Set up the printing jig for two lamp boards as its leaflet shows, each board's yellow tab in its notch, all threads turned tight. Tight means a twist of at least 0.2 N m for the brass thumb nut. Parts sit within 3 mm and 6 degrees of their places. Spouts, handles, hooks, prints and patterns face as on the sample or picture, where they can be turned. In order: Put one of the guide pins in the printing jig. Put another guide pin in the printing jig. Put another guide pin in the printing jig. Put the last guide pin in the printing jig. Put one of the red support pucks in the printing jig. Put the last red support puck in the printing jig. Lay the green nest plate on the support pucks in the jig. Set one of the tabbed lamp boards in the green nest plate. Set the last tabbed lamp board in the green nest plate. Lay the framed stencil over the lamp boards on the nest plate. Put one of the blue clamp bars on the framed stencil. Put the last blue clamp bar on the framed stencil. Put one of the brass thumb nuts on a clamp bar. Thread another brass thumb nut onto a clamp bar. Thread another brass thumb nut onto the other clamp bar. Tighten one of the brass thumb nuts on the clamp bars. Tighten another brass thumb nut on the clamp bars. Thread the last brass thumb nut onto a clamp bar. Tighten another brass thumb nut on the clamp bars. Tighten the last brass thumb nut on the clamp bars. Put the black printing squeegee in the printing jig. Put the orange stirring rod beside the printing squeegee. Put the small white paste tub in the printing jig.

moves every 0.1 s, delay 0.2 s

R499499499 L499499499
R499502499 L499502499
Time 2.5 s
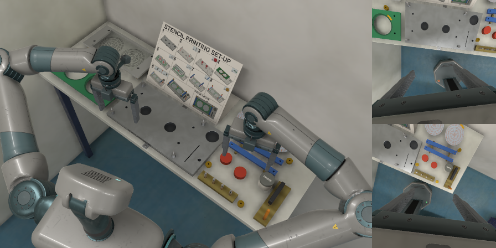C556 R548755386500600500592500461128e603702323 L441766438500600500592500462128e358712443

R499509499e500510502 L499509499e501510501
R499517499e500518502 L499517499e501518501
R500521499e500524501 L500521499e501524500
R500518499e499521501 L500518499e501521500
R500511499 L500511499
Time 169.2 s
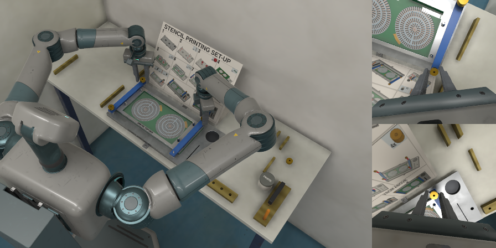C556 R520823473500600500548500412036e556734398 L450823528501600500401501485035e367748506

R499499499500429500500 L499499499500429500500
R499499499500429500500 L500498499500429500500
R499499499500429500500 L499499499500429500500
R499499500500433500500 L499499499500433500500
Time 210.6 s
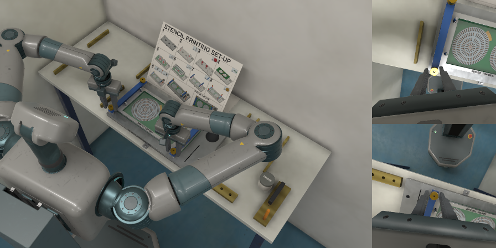C556 R488823432500600500405500530036e560735391 L418822488500600500600500491036e336745504

R499499499500430500500e499498501 L500499499500429500500
R500499499500430500500 L500499499500430500500e502500500
R500499499500429500500 L500499499500430500500
R500499499500429500500e501500500 L500499499500429500500
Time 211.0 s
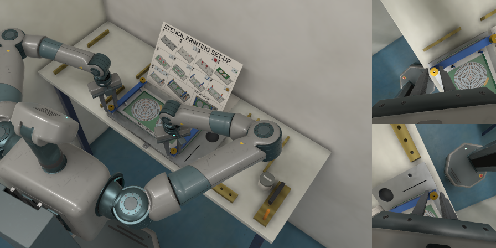C556 R488823432500600500418500443036e559734392 L418822488499600500567501574036e336745504

R500499499500429500500 L500499499500429500500
R499500499500429500500e499498502 L499499499500429500500
R499501499500429500500 L499500498501429500500
R499500500500429500500 L499500499501429500500
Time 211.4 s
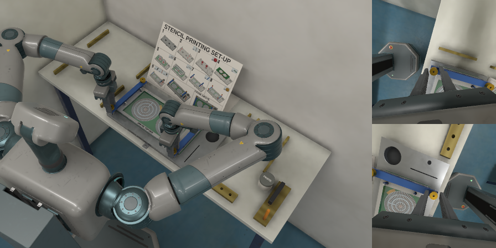C556 R488823432500600500486500401036e559734392 L418822488499600499492501600036e336744504

R500499499500430500500e500499500 L500499499501429500500e501501500
R500499499500430500500 L500499499500430500500
R500499499500429500500 L500499499500430500500
R499499499500429500500e499499501 L500499499500429500500e500500501
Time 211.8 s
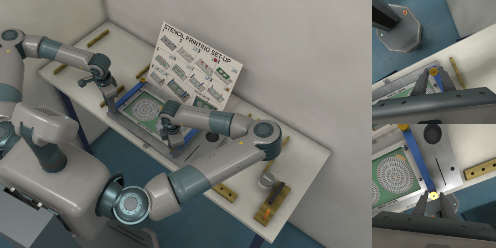C556 R488823432500600500554500416036e559734392 L418822488500600500429500570036e336745504

R500499499500429500500 L500499499500429500500
R500499499500429500500e500497500 L500499499500429500500
R500499499500429500500 L499499499500429500500
R499499499500429500500 L499499499500429500500
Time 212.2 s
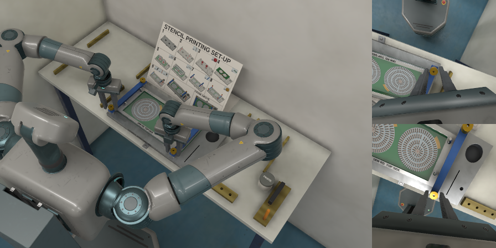C556 R488823432500600500600500492036e559734391 L419822488500600499401500486036e335745504

R499499499500429500500e500499501 L499499499500429500500e501500499
R499499499500433500500 L500499499500433500500
R500499500500452500500 L500499499500452500500
L500499499500474500500
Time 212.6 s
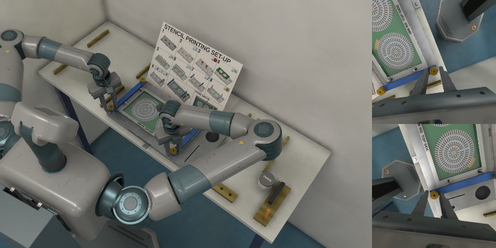C556 R488822432500600500581500559036e559733391 L418822488501600500434500425036e335745503

hold
R500500499501498500482 L500499499500498500483
hold
hold
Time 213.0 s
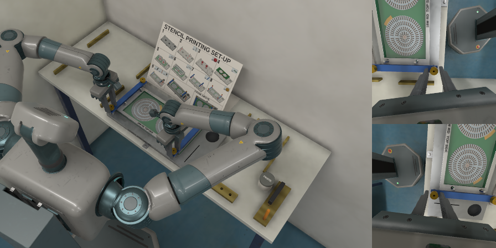C556 R488823433500600500565500576031e559733392 L418822488501600500453500412027e335745504

R499499498500500500500
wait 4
R499499498500522500500 L499500499500522500500
R499499498500545500500e499499501 L499500499500545500500
R499499498500563500500 L499500499500562500500e503498500
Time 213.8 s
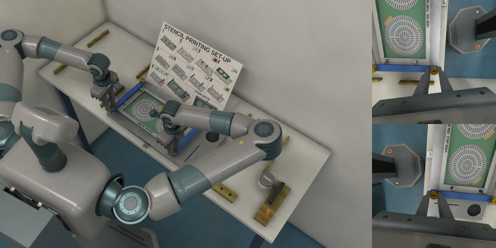C556 R488823433500600500566500575024e560734391 L418822488501600500452500412026e335745504

R499499498500569500500 L499499499501568500500
R500499498500570500500e499501501 L499499499501570500500
R500499498500571500500 L499499499500571500500
R500499498500571500500 L499499498500571500500
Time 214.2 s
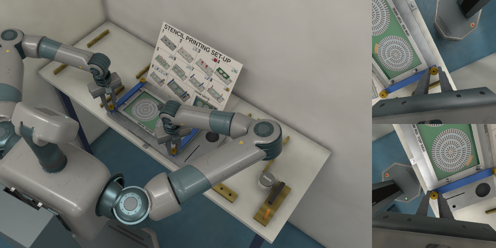C556 R488823433500600500600500507024e559734391 L419822488500600499404500472026e335745504

R500499498499571500500e501501500 L499499498500571500500
R500499498499571500500 L499499498500570500500
R500499498500571500500 L498499499500570500500e502498500
R500499498500571500500e500502500 L498499499500571500500
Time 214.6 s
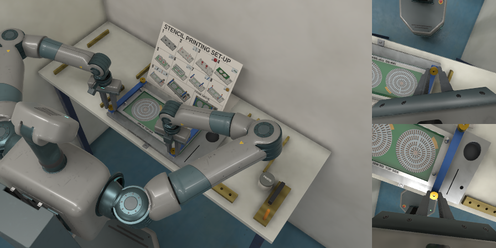C556 R488823433500600500580500440024e559734392 L419822488500600499409500542026e336745504

R500499498500572500500 L498499499500571500500
R500499498500572500500e500500500 L498499499500571500500
R500499498500571500500 L498499499500570500500
R500499498500571500500 L498499499500570500500
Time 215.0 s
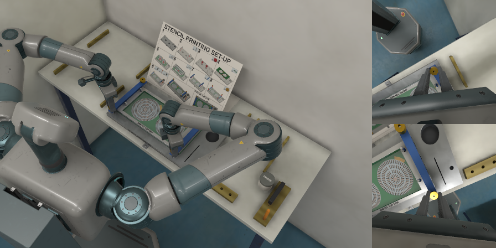C556 R488823433500600500511500401024e559734392 L419822488500600500468500595026e336745504

R500499498500571500500e500501500 L498499499500570500500e501500500
R500499498500571500500 L498499500500571501500
R500499498500571500500e500500500 L498499500501571501500
R500499498500571500500 L498499500501571500500
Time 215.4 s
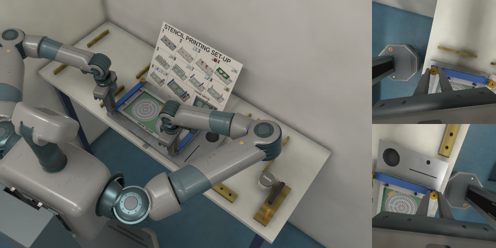C556 R488823433500600500428500430024e559735392 L419822487500600500555500583026e336745504

R500499498500572500500e501501499 L498499500501571500500e501499500
R500499498500572500500 L498499500501570500500
R500499498500571500500e501501499 L498499500501570500500
R500499498500571500500 L498499500501570500500
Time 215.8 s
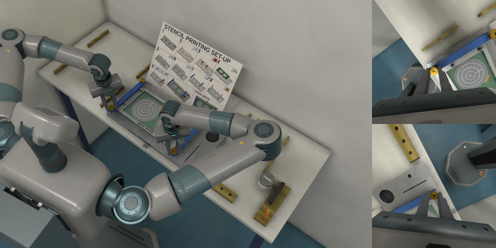C556 R488823433500600500400500494024e559735392 L419822487500600500596500527026e336744504

R499499498500571500500e502501499 L499499500500571500500
R499499498500571500500 L499499500500571500500
R499498498500571500500e501500499 L499499500500571500500e501498500
R499498498500571500500 L499499500501570500500
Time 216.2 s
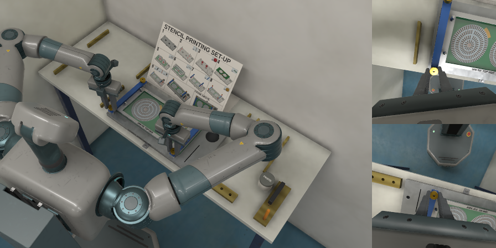C556 R488823433500600500427500569024e560735392 L419822487500600500586500448026e336745504

R499498498500568500512 L499499500501567500510
R499498498500550500500e501500499 L500499500500549500500
R499497498500525500500 L500499499500525500500
R500498499500489500500 L500499499500489500500
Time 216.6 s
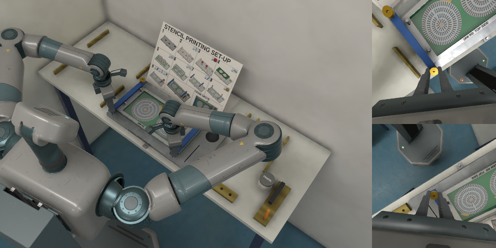C556 R488823433500600500498500600036e560736391 L418822488500600500524500403036e336744504

R500499499500459500500 L500500499500459500500e503499500
R500499499500440500500e499500501 L500499499500440500500
R500499499500432500500 L500499499501432500500
R499499499500430500500e500497501 L500498499501430500500
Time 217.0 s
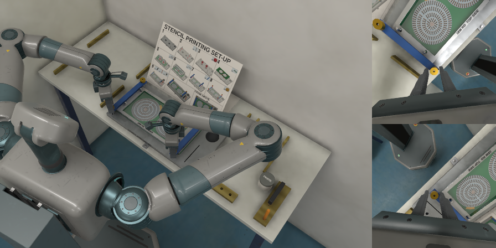C556 R488822432500600500475500597036e560736391 L419822488500600500545500411036e336744504

R499500499500430500500 L499499499500429500500
R500500499500430500500 L500499499500429500500
R500499499500429500500e500499500 L499500499500429500500
R500499499500429501500 L500500499500429500500
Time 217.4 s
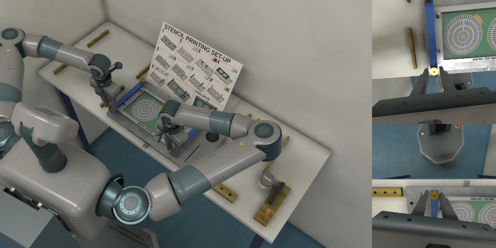C556 R488822432500600500418500558036e560735392 L419822488500600500592500462036e336744504

R499499499500429501500e500498500 L500499499500429500500e501500500
R499499499500429501500 L500499499500429500500
R500499500501429500500 L500499499500430500500
R500499500501429500500e501499499 L499499499501430500500
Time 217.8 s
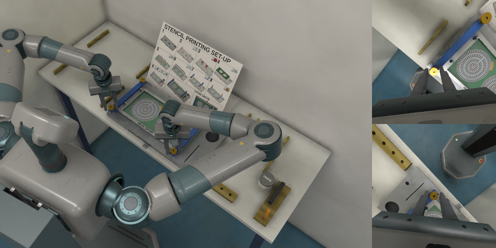C556 R488822432500600499405500470036e560734391 L419822488499600500586501551036e336744504

R500499499500429500500 L499499499501429500500
R499499499500430500500 L499499499501429500500e501498500
R499500499500430500500e499499501 L500499499500429500500
R499499499500429500500 L500499499500429500500
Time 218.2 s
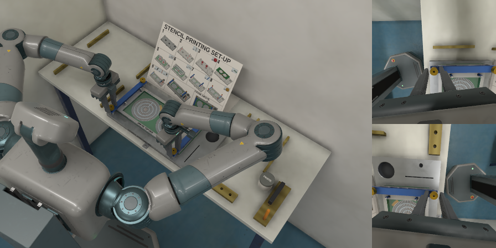C556 R488822432500600500457500410036e560734391 L418822487499600500522500597036e336745504

R500499499500429500500 L500499499500429500500
R500499499500429500500e499499501 L500499499500429500500
R500500499500429500500 L500499499500430500500
R500499499500429500500 L500499499501430500500
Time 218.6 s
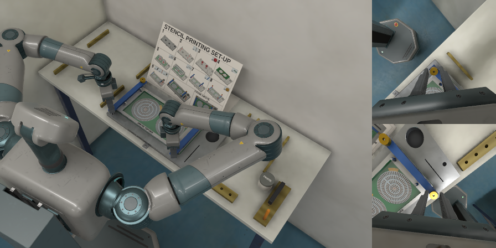C556 R488822432500600500527500404036e560734391 L419822488499600499453500588036e336745504

R499499499500429500500e499499501 L499500499501429500500e500500501
R499499499500430500500 L499499499501429500500
R499499499500430500500 L499499499500429500500
R500499499500429500500e499499501 L500499499500429500500e500500500
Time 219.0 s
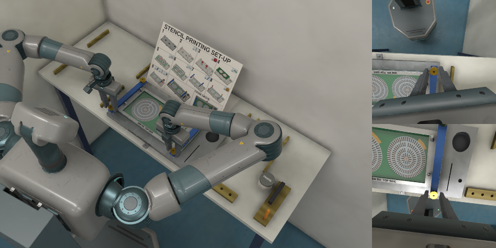C556 R488822432500600500589500454036e559734391 L419822488500600500403500526036e336745504

R500499499500429500500 L500499499500429500500
R500499499500429500500e499498501 L500499499500429500500
R500500499500433500500 L500499499500433500500
R500500499501452500500 L500499499500452500500
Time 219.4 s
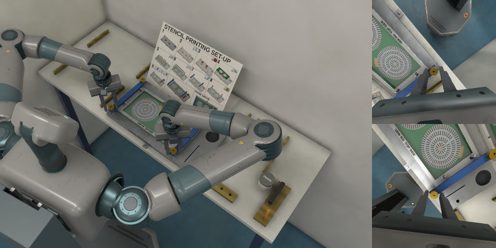C556 R488822432500600500595500533036e559733391 L419822488500600500415500447036e336745504

R499500499501474500500 L500499499500474500500
R499499499
R499499499500497500482 L499499499500498500483
hold
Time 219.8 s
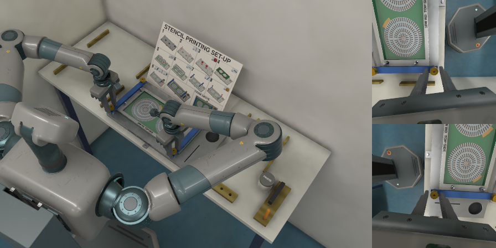C556 R488822432500600500566500575036e560734391 L419822487501600500452500412036e335746504

hold
hold
hold
L499500499500500500492
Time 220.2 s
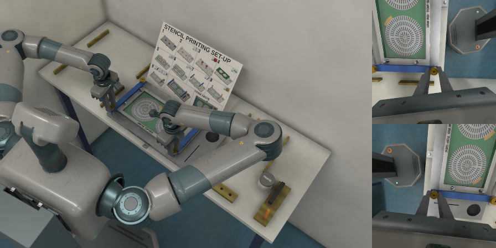C556 R488822433500600500565500576024e560734391 L419822487501600500453500412026e335746504

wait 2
R499499498500523500500e499498501 L499500499500522500500e502498500
R499499498500546500500 L499500499500545500500
R499499499500563500500 L499500499500563500500
R499499499500569500500e500501501 L499499499500569500500
R499499499500571500500 L499499499500570500500
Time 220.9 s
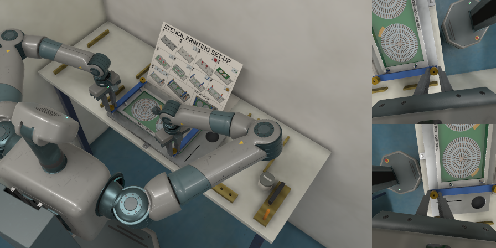C556 R488822433500600500593500536024e559734391 L419822487500600499417500445026e335745504

R499499499500571500500e500499501 L499499499500570500500e502498500
R500499499500571500500 L499499499500570500500
R500499499500571500500 L499499499500571500500
R500499499500571500500e500500500 L499499499500571500500e501499501
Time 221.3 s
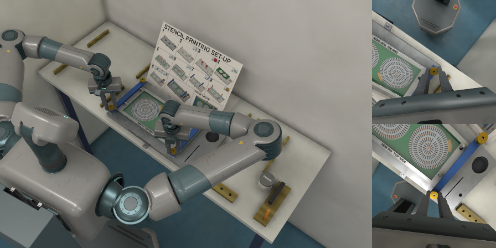C556 R488822433500600500594500466024e559734392 L419822487500600499401500512026e336745504

R500499499500570500500 L499499499500571500500
R500499498500570500500 L499499499500571500500
R500499498500571500500e501501499 L499499499500571500500e501500500
R500499498500571500500 L499499499500571500500
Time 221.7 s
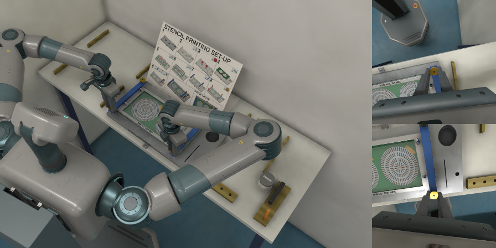C556 R488822433500600500541500409024e559734392 L419822487500600500441500581026e336745504

R500499498500571500500 L499499499500571500500
R500499498500571500500e501501499 L499499499500570500500e501499500
R500499498500571500500 L499499499500570500500
R500499498500571500500 L499499499500570500500
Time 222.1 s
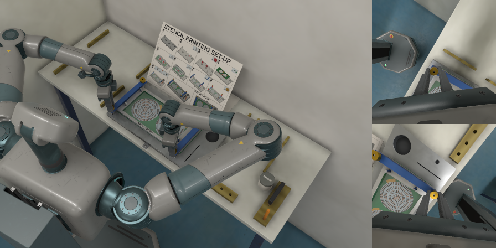C556 R488822433500600500452500412024e559735392 L419822488499600500528500596026e336745504

R500499497500571500500e501500499 L499499499500571500500e501500500
R500499497500570500500 L499499499500571500500
R500499497500570500500 L499499499500571500500
R500499497499571500500e500501500 L499499499500571500500e501499500
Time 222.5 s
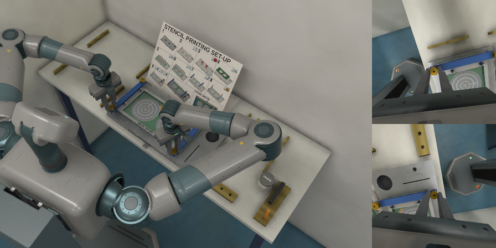C556 R488822433500600500406500465024e560735392 L419822488500600500584500554026e336745504

R500499497499571500500 L499499499500571500500
R500498497499571500500 L499499499500571500500
R499498497500571500500e500500500 L499499499500570500500
R499498497500571500500 L499499499500570500500
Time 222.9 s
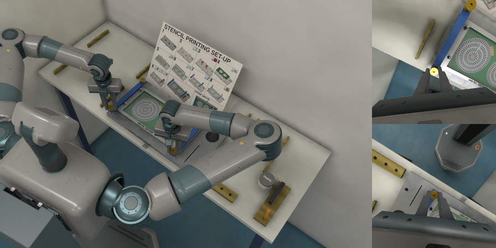C556 R488822433500600500410500544024e560735391 L419822488500600501597500476026e336745504

R499498497500570500500 L499499499500570500500e501497500
R499498497500570500500 L499499499500571500500
R499498497500567500512e500500500 L499499499500568500510
R499498498500549500500 L499499499500550500500
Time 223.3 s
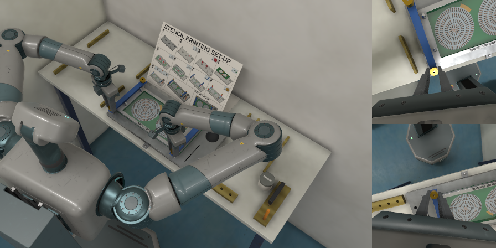C556 R488822433500600500480500598024e560735391 L419822488500600500540500409026e336744504

R499498498500525500500 L499499499500525500500
R499498498500489500500 L500499499500489500500
R499498498500459500500e500500500 L500499499500459500500
R499499499500440500500 L500499499500439500500
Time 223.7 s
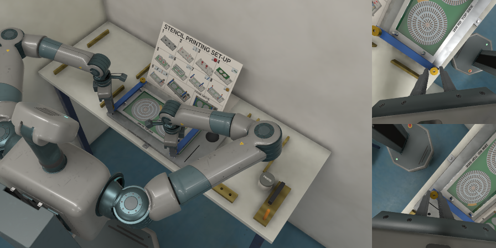C556 R488822432500600500508500600036e560735391 L419822488500600500514500401036e336744504

R500500499500432500500e500499500 L500499500500432500500e503500500
R500500499500430500500 L500499499500430500500
R500500499500429500500 L500499499500429500500
R499499499500429500500e500500500 L499499499500429500500e502500501
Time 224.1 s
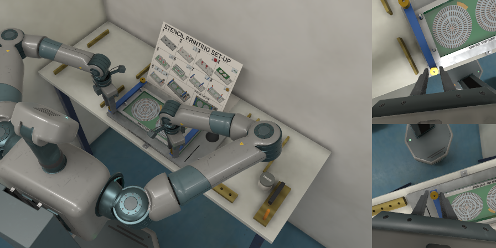C556 R488822432500600500440500580036e560735391 L419822488500600500576500435036e336744504

R499499499500429500500 L499500499500429500500
R499499499500429500500e499498501 L500499499500429500500
R500499499500430500500 L500499499500429500500
R500499499500430500500e500498500 L500499499500429500500
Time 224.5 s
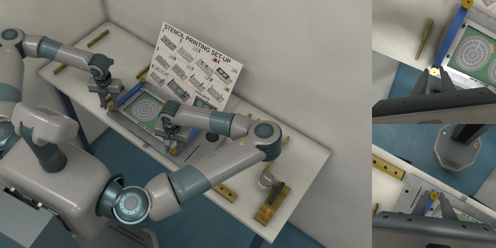C556 R488822432500600500401500510036e560735391 L418822488500600500599500512036e336745504

R500499499500429500500 L500499499500430500500
R500499500500429500500 L499499499500430500500e501500500
R499500499500429500500 L499499499500429500500
R499499499500429500500e499499501 L499499499500429500500
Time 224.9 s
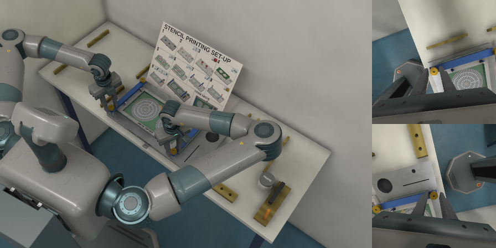C556 R488822432500600500424500435036e560734391 L419822488500600500560500580036e336745504

R499499499500429500500 L500499499500429500500
R500499499500429500500e499497501 L500499499500429500500e501500499
R500499499500430500500 L500499499500429500500
R500499499500430500500 L500499499501429500500
